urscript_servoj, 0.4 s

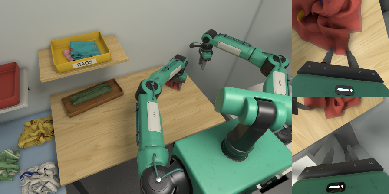R joints 98 47 -96 75 95 -91 -43, 697 -378 114, 0 0 -100, 94 -33 0, 46. L joints 93 -16 -108 43 105 -80 13, 667 -180 15, 0 1 -100, -69 -72 0, 46. Torso joints 614. Base. Camera -93 360 921, 62 -26 -74, -39 -92 1
servoj([1.7175, 0.8234, -1.6754, 1.3108, 1.6608, -1.5936, -0.7530]) # right
rq_move(150) # right
servoj([1.6234, -0.2872, -1.8791, 0.7463, 1.8393, -1.3916, 0.2338]) # left
rq_move(149) # left
set_torso([0.614])
set_base([0.000, 0.000, 0.0000])

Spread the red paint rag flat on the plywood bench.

servoj([1.6193, -0.2864, -1.8793, 0.7466, 1.8355, -1.3888, 0.2341]) # left
set_base([0.000, 0.000, -0.0004])
